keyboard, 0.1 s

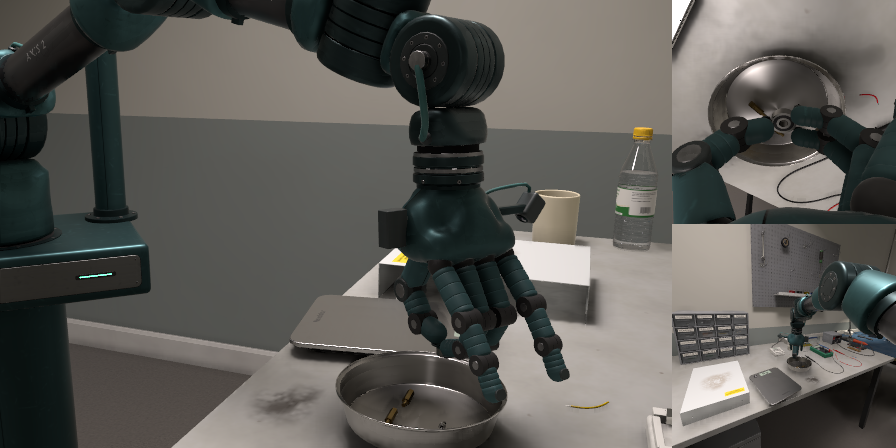R 102 241 560, 4 100 -6, 51 -7 -86, 13, tips 0 -18 128, 35 91 138, 12 13 131, -12 14 131, -35 91 138. Camera 1064, 0 22 97, 100 -1 0

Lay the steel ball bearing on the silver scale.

> a1 r3 w3 l1 x4
